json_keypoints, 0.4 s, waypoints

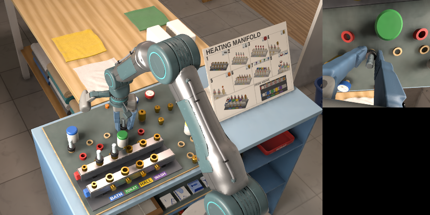R 608 43 28, -1 1 -100, 36 93 0, 25. Base. Camera -330 502 1172, 59 -40 -70, -52 -85 5
{"arm": {"points": [608.6, 42.2, 148.3, 599.8, 22.0, 28.2, 616.0, 64.2, 28.4]}, "base": [0.0, 0.0, 0.000]}

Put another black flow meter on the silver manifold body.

{"arm": {"points": [598.3, 46.1, 207.4, 594.4, 27.1, 87.4, 600.1, 65.2, 87.3]}, "base": [0.2, 0.2, 0.000]}
